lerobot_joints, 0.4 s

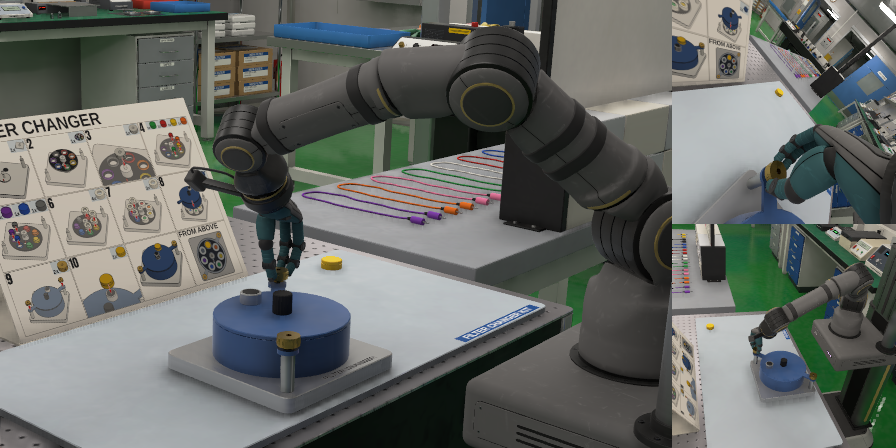R joints -60 45 -45 82 -6 71 106, 500 133 104, 1 1 -100, 15 -99 -1, 19, tips 11 23 105, 19 55 105, 6 55 105. Torso joints 501. Base. Camera -423 1173 537, 60 -76 -26, -77 -63 4
{"j1.pos": -60.1, "j2.pos": 44.9, "j3.pos": -45.3, "j4.pos": 82.3, "j5.pos": -5.6, "j6.pos": 71.5, "j7.pos": 106.0, "grip.pos": 24, "thumb_x.pos": 10.8, "thumb_y.pos": 23.2, "thumb_z.pos": 104.6, "index_x.pos": 19.4, "index_y.pos": 55.0, "index_z.pos": 104.7, "middle_x.pos": 5.7, "middle_y.pos": 54.6, "middle_z.pos": 105.1, "t1.pos": 500.8, "forward.pos": 0.0, "left.pos": 0.0, "turn_left.pos": 0.0}

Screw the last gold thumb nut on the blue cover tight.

{"j1.pos": -48.2, "j2.pos": 58.0, "j3.pos": -44.7, "j4.pos": 58.7, "j5.pos": 8.2, "j6.pos": 98.1, "j7.pos": 126.6, "grip.pos": 5, "thumb_x.pos": 15.1, "thumb_y.pos": 40.9, "thumb_z.pos": 99.1, "index_x.pos": 19.1, "index_y.pos": 50.1, "index_z.pos": 103.1, "middle_x.pos": 5.1, "middle_y.pos": 47.1, "middle_z.pos": 102.1, "t1.pos": 500.9, "forward.pos": 0.1, "left.pos": -0.1, "turn_left.pos": 0.0}
